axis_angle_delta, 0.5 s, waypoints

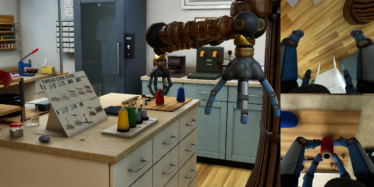R 578 -419 948, -1 0 -100, 84 54 -1, 58, tips 0 -39 179, 39 0 179, 0 39 178, -39 0 178. L 150 747 1099, 0 0 -100, 0 -100 0, 195, tips 0 110 179, 110 0 179, 0 -110 179, -110 0 179. Base. Camera 248 2052 1376, 18 -97 -17, -98 -18 0

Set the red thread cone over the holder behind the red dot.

right position: 0.0 0.0 0.1; rotation: -0.38 -0.92 0.01 0.1; gripper: 4.4; thumb: 0.0 0.9 0.0; index: -0.8 0.0 0.0; middle: 0.0 -0.6 0.0; ring: 0.6 0.0 0.0
left position: 0.0 0.0 0.0
base: 0.0 0.0 0.0
